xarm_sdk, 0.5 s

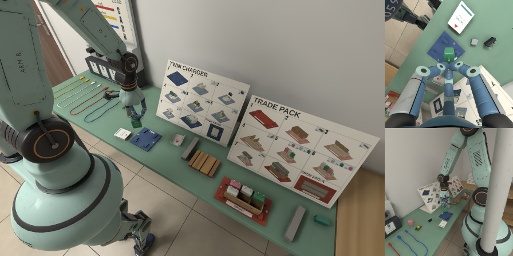R 301 -2 989, -2 2 -100, 97 22 -1, 0, tips 0 -8 147, 7 4 147, -7 4 146. Base. Camera -69 -494 1537, 59 34 -73, 52 -86 2
arm.set_servo_cartesian([301.5, -1.9, 988.8, -179.4, -1.3, 103.0])
arm.set_gripper_position(0)
arm.move_thumb(0.0, -8.1, 146.7)
arm.move_index(6.6, 4.1, 146.6)
arm.move_middle(-6.8, 3.8, 146.4)
base.move(0.0, 0.0, 0.0)

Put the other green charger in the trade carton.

arm.set_servo_cartesian([291.2, -135.3, 989.6, -178.9, -1.3, 93.0])
arm.move_thumb(0.0, -3.8, 144.9)
arm.move_index(0.8, -0.6, 142.8)
arm.move_middle(-2.0, 1.1, 143.7)
base.move(-0.2, 0.1, 0.0)
